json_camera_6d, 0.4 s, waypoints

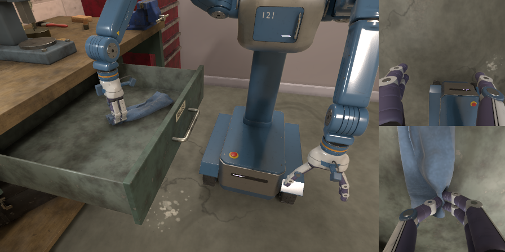R -247 -28 782, 0 82 57, 61 45 -65, 0, tips 0 -8 144, 12 7 146, -12 7 146. L 367 181 661, 1 83 55, -95 -16 25, 126, tips 0 75 145, 12 -74 147, -12 -74 147. Camera 1085, -3 -81 -59
{"right": {"position": [-0.247, -0.028, 0.782], "rotation": [0.790, -0.352, 0.502, 0.613, 0.455, -0.646], "gripper": 0.000, "thumb": [0.000, -0.008, 0.144], "index": [0.012, 0.007, 0.146], "middle": [-0.012, 0.007, 0.146]}, "left": {"position": [0.367, 0.181, 0.661], "rotation": [-0.297, 0.530, -0.794, -0.955, -0.159, 0.250], "gripper": 0.126, "thumb": [0.000, 0.075, 0.145], "index": [0.012, -0.074, 0.147], "middle": [-0.012, -0.074, 0.147]}}

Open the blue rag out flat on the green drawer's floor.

{"right": {"position": [-0.252, -0.046, 0.777], "rotation": [0.791, -0.349, 0.502, 0.611, 0.456, -0.647], "gripper": 0.000, "thumb": [0.000, -0.001, 0.141], "index": [0.012, 0.002, 0.144], "middle": [-0.012, 0.002, 0.144]}, "left": {"position": [0.367, 0.181, 0.661], "rotation": [-0.296, 0.530, -0.795, -0.955, -0.158, 0.251], "gripper": 0.126, "thumb": [0.000, 0.075, 0.145], "index": [0.012, -0.074, 0.147], "middle": [-0.012, -0.074, 0.147]}}
